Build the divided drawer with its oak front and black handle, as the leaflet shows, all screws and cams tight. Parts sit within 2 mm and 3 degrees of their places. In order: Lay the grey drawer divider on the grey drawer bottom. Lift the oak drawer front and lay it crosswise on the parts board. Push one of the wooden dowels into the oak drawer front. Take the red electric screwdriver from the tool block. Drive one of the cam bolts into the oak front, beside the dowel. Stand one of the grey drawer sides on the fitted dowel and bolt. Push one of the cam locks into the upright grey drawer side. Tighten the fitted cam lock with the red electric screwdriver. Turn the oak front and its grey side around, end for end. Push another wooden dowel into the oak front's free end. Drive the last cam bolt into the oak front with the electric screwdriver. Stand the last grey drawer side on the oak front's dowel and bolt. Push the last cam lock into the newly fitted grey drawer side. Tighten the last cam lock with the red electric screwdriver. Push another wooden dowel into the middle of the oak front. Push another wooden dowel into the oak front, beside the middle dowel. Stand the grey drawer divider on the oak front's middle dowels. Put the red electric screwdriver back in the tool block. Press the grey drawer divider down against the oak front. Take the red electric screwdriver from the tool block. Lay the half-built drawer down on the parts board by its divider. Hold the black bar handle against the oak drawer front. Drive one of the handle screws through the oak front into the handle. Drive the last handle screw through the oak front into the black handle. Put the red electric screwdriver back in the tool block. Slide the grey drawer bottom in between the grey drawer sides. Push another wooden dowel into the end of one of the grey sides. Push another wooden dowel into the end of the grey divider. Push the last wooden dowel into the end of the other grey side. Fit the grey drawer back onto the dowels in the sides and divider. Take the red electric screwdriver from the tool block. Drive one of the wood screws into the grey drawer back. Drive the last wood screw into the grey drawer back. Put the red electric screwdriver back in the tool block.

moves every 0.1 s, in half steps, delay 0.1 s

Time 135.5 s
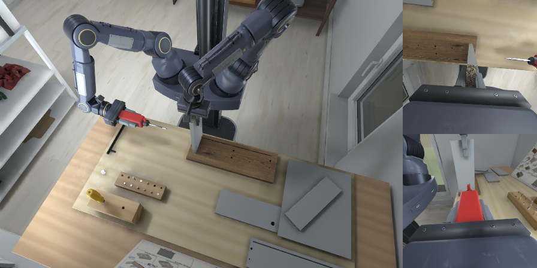C559 R430717392594519471471498404042e395634431 L493697375500600500404500530015e555606413

L503442500499498499500
L505446494497494492500
L503452481497486492500
R501498501 L504464466497478495500
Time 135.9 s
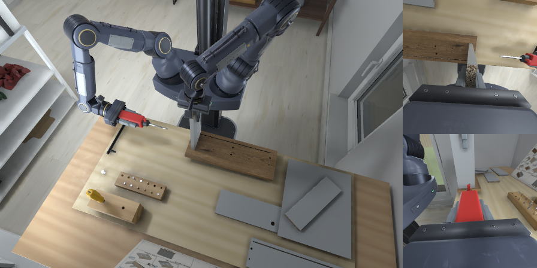C559 R430717392594519471471498404042e395634431 L493688375498600501404498527015e557605416

L506480454497472495500
L507492450498468493500
L507494447498466493500
L507494447498466493500
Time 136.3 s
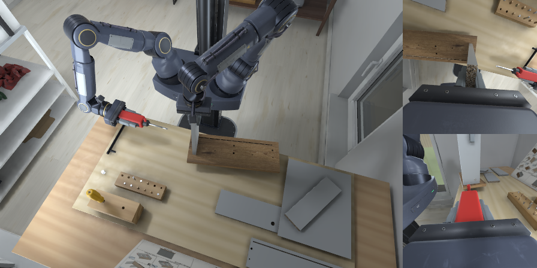C559 R430717392594519471471498404042e395634431 L493684366498600501400498508015e555606413

L507494447498466493500
L507494447501466493500
L505494446500466494500
L507496447500466494500
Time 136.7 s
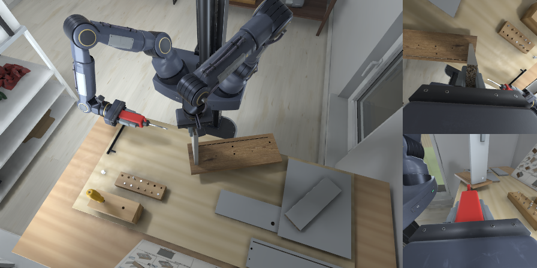C559 R430717392594519471471498404042e395634431 L494684354498600501402498482015e551608407

L510494450501466493500
L514494451501466493500
L520494456501466493500
L527494460501466493500
